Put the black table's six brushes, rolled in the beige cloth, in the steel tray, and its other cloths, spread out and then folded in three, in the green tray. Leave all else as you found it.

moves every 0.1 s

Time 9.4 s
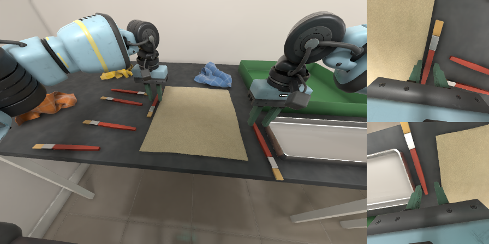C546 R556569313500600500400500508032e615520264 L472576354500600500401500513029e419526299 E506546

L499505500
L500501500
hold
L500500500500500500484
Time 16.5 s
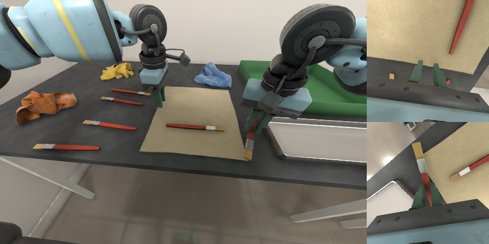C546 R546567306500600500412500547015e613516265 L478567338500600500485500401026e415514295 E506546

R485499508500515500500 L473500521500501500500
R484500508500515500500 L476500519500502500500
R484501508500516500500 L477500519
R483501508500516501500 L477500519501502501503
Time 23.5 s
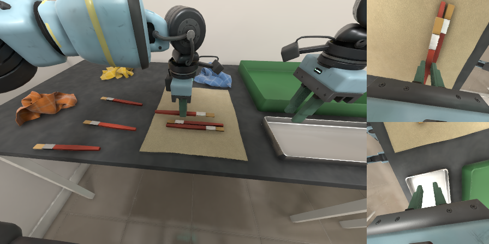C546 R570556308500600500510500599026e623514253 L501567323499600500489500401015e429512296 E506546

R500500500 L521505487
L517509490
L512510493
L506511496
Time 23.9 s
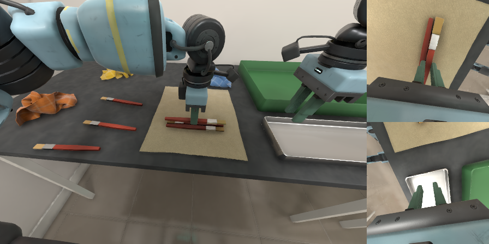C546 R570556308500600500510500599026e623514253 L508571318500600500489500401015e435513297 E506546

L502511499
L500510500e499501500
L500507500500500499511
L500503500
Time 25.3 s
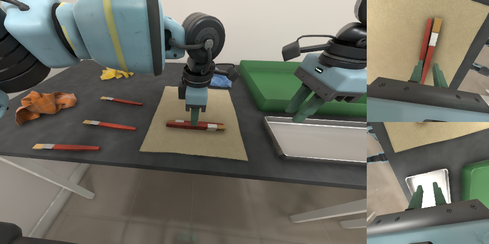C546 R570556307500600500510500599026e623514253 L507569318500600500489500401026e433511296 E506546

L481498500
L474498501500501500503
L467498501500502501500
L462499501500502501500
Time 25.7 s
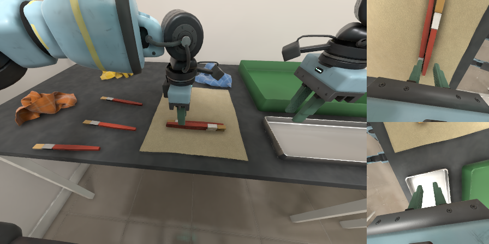C546 R570556307500600500510500599026e623514253 L497568318500600500488500401029e423511296 E506546

L457499501500502500500e461499491
L454499501499502500500e458500488
L452499500499502500500e460503487
L451500501500502501500e459507485
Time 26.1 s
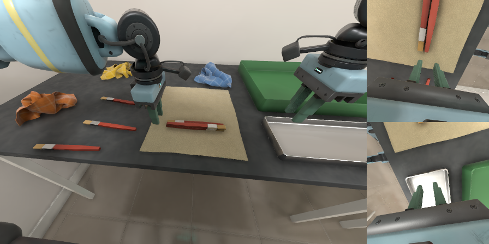C546 R570556308500600500510500599026e623514253 L477568319500600500485500401029e405512291 E506546

Re499497499 L452499501500502500500e461506483
L453499501500502500503e463506481
L456500501e467506481
L459500502500501501500
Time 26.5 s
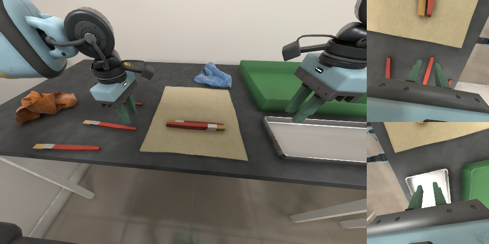C546 R570556308500600500510500599026e623514252 L456568319501600500482500402032e388515283 E506546

L465500502
L470501502
L474504502500501500500
L477507502
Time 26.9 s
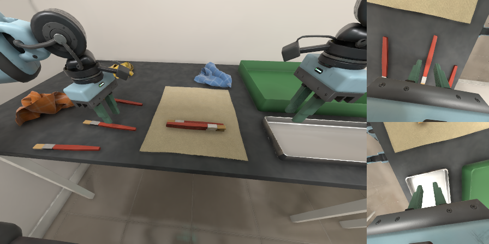C546 R570556307500600500510500599026e623514252 L442568320500600500481500402032e379519277 E506546

L482509502
L487509502
L494505501
hold
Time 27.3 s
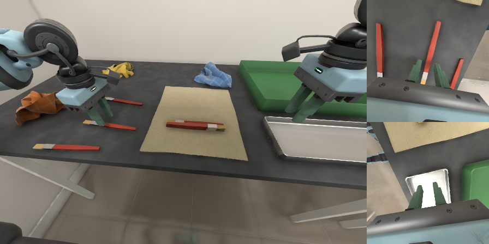C546 R570556307500600500510500599026e623514252 L437572321500600500481500402032e375521274 E506546

L500500500
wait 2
L500503500
L500506499
L500510499e499500499
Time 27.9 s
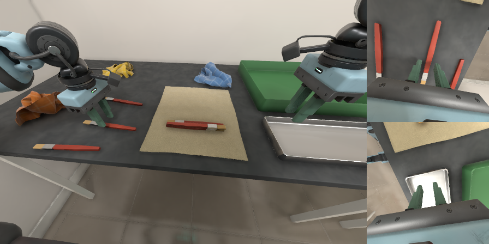C546 R570556307500600500510500599026e623514252 L436573321500600500481500402032e375522274 E506546

L499511499
L500509500
L500508500
hold
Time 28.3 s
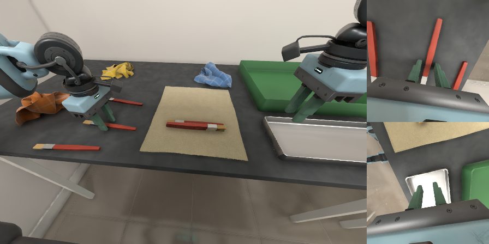C546 R570556308500600500510500599026e623514252 L436577320500600500481500402032e375523274 E506546

hold
L500499500500500500481
hold
L500500500
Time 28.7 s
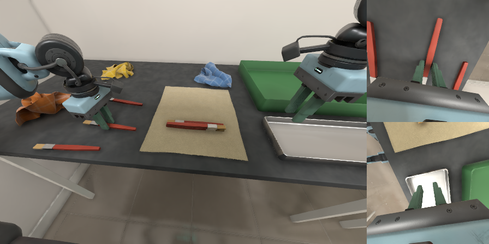C546 R570556308500600500510500599026e623514252 L436577320500600500481500402015e375523274 E506546

hold
hold
hold
L501494500
L501488500
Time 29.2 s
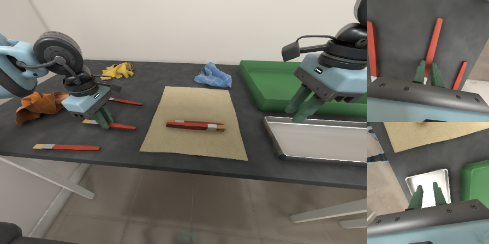C546 R570556307500600500510500599026e623514252 L437576320500600500481500402015e375522274 E506546

L503484500
L504485499
L508489500
L514493501500499500500
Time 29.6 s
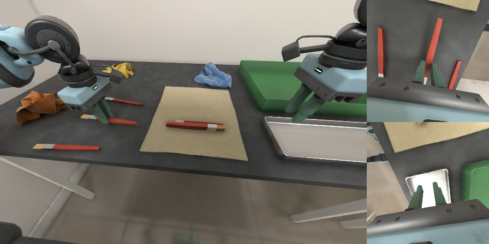C546 R570556308500600500510500599026e623514252 L439570320500600500481500402015e377520275 E506546

L521495501
L528496502500499500500e519490514
L535497503500498500500
L541497503500498500500
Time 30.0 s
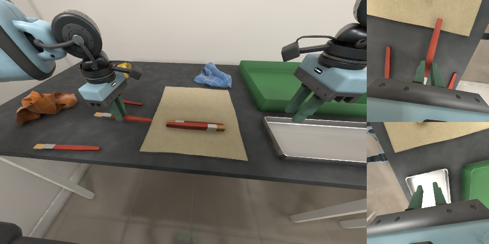C546 R570556308500600500510500599026e623514252 L453569321500600500483500401015e385517281 E506546

L545497503500498500500
L547497504500498500500e538491520
L549498503500498499500e540491518
L550498503500498499500e542494517
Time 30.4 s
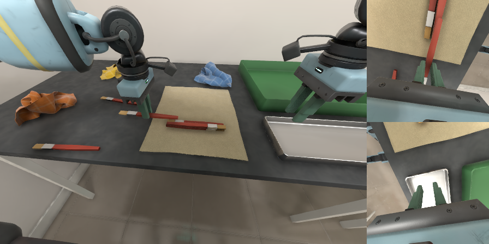C546 R570556307500600500510500599026e623513252 L474567322500600500486500401015e401513290 E506546

L549497503500498500500e543495515
L547498502e543496512
L543499502500499500500e539498509
L539500502500498499500e536500507
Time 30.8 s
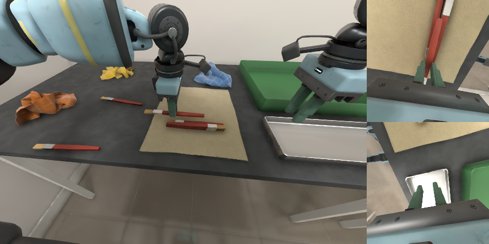C546 R570556308500600500510500599026e623514252 L494567324499600499489499401015e420511295 E506546

L534499501e531499504
L528500499
L523502499501500500500
L519505498
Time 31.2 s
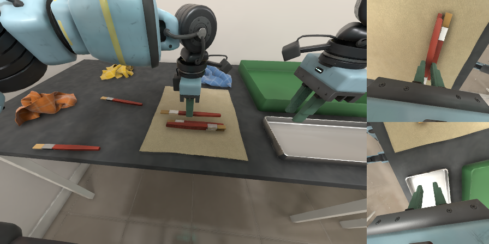C546 R570556307500600500510500599026e623513252 L506567323500600500490500401015e433511296 E506546

L515508498
L510509499
L505510500
L502510500
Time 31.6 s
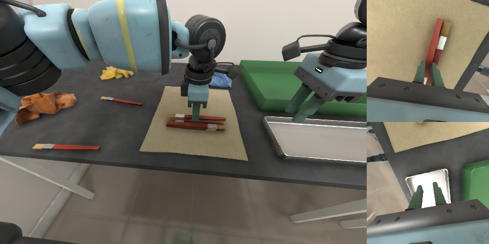C546 R570556307500600500510500599026e623513252 L509571323500600500490500401015e437513297 E506546

L500508500
L500506500500500500511
L500504500
hold
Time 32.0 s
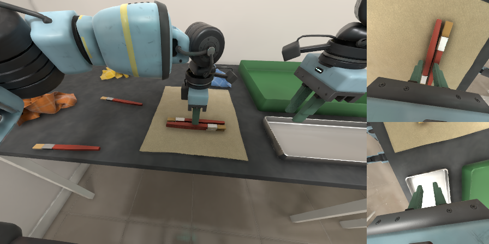C546 R570556307500600500510500599026e623513252 L509573323500600500490500401026e437515298 E506546

hold
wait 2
L499494500
L499489500
L499487500
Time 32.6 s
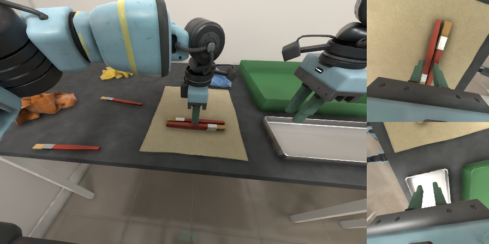C546 R570556307500600500510500599026e623513252 L509571323500600500490500401026e437514297 E506546

L498488500
L495492503
L491497505500501500500
L484499508
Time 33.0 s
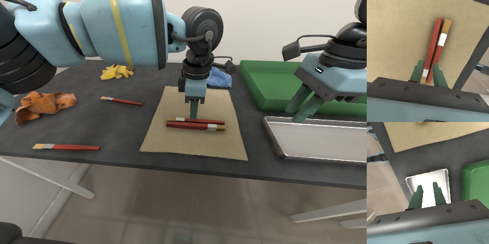C546 R570556307500600500510500599026e623513252 L507568324500600500489500401026e435512297 E506546

L478499512500502500503
L472500515500502500500
L468500517500503500500e477500498
L464499519500503500500
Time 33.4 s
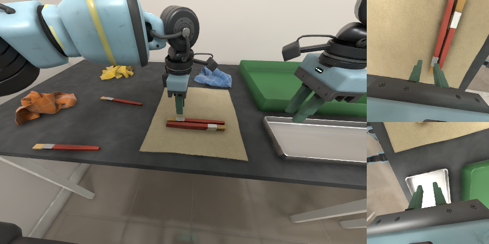C546 R570556307500600500510500599026e623513252 L495567330500600500486500401029e426513297 E506546

L460498521500503500500
L457500522500503500500
L456500523500503500500
L456500523500503501500
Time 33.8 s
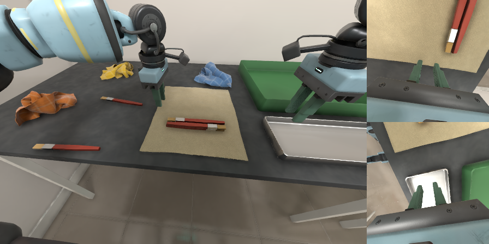C546 R570556307500600500510500599026e623514252 L477567340501600500481500402029e414515295 E506546

L456500522500503501503
L456500520500503500500e480502494
L457500519500503500500
L460499517501503500500
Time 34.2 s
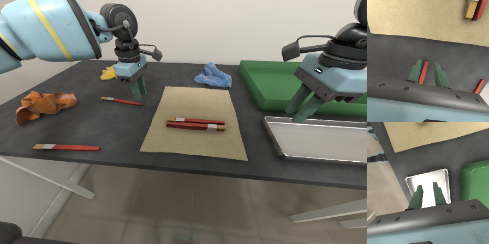C546 R570556308500600500510500599026e623514252 L458567349500600500476500403032e406517293 E506546

L464500514
L468500511500501501500
L472501507500501501500
L475504504
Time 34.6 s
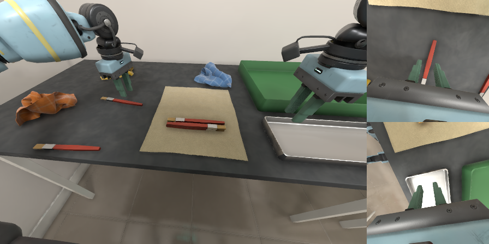C546 R570556308500600500510500599026e623514252 L444567354500600500474500403032e400519291 E506546

L478508503
L483511502
L487510501
L493506501
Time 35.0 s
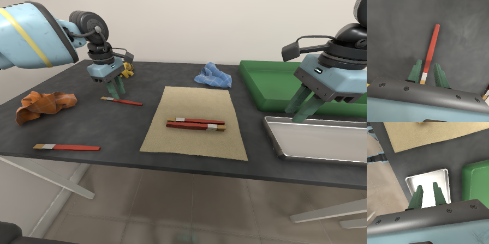C546 R570556308500600500510500599026e623514252 L436571355500600500474500403032e395522290 E506546

hold
hold
hold
L500503500
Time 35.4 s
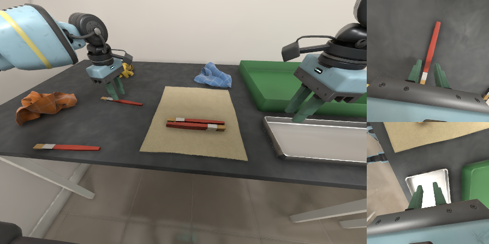C546 R570556308500600500510500599026e623514252 L435572355500600500474500403032e395522290 E506546

L500506499
L499510499
L499511500
L499510500
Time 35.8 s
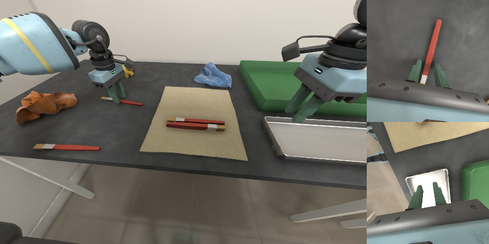C546 R570556308500600500510500599026e623514252 L435576355500600500474500403032e394524290 E506546

L499508500
hold
hold
L500500500500500500481
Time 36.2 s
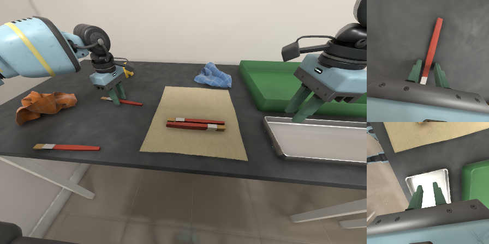C546 R570556308500600500510500599026e623514252 L434578355500600500474500403032e394525290 E506546

hold
hold
hold
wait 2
L501494500
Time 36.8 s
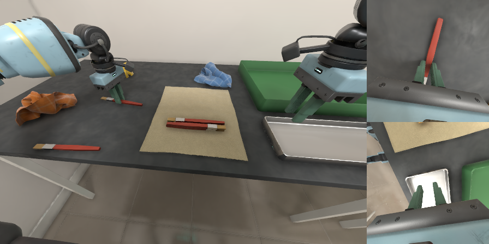C546 R570556308500600500510500599026e623514252 L434578355500600500474500403015e394525290 E506546

L502487500e503491499
L503484499
L504484499
L507488498
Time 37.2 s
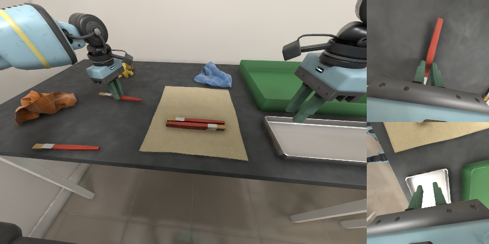C546 R570555307500600500510500599026e623513252 L436571355500600500474500403015e395521289 E506546

L511493495
L518496490500499500500
L524496486500498500500
L530496483500498500500
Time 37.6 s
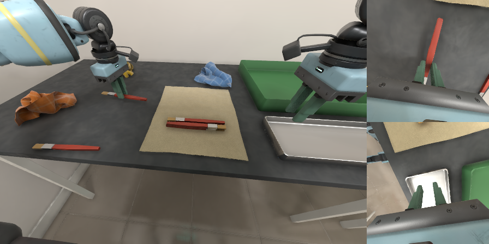C546 R570555307500600500510500599026e623513252 L443569351500600500476500403015e397519289 E506546

L535496480500497500500
L538497478500497499500e510490502
L541497476500497499500e513492504
L543497474499497500500e517494506
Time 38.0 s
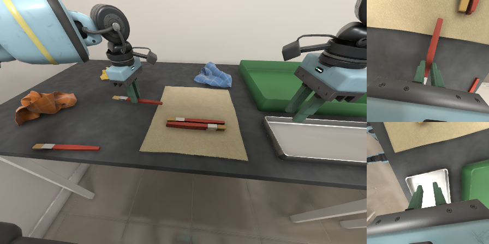C546 R570555307500600500510500599026e623513252 L459567341500600501480501402015e401516291 E506546

L544498474499496500500e521491506
L545497475500496500500
L545498475500497500500
L544498476500497499500
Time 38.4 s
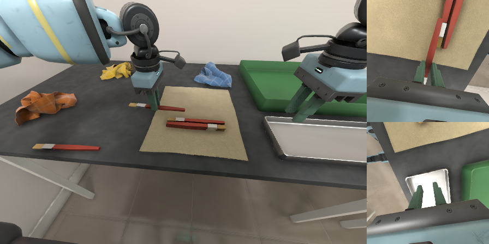C546 R570556307500600500510500599026e623513252 L479566329499600500485500401015e411512293 E506546

L542499478500497499500
L538499481
L535499484499499500500
L530499488499498500500
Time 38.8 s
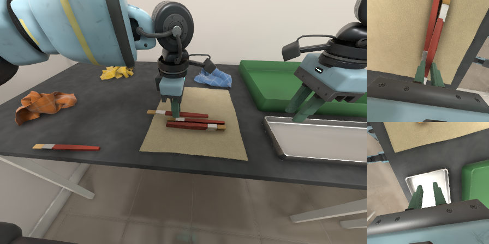C546 R570556307500600500510500599026e623513252 L496566321500600500489500401015e423511295 E506546

L526500492e521497501
L522503496e518497500
L519505498
L515508499
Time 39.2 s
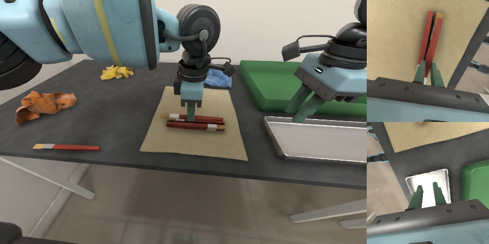C546 R570556307500600500510500599026e623514252 L506567318500600499490499401015e433510296 E506546

L510509499
L505510500
L502510500
L500508500
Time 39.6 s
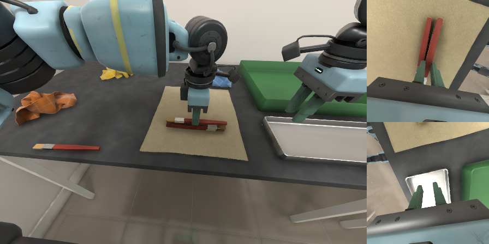C546 R570556307500600500510500599026e623513252 L509571318500600499490499401015e435512297 E506546

L499506500501500500511
hold
L500501500500500500500
hold
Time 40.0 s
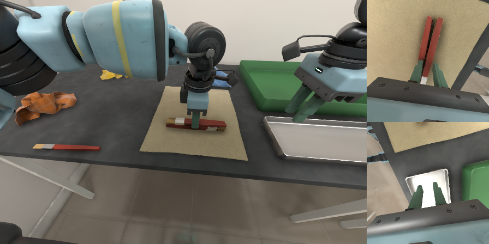C546 R570556307500600500510500599026e623513252 L509573318500600500490500401026e435513297 E506546

hold
hold
L500495500
L499489500
L499487500
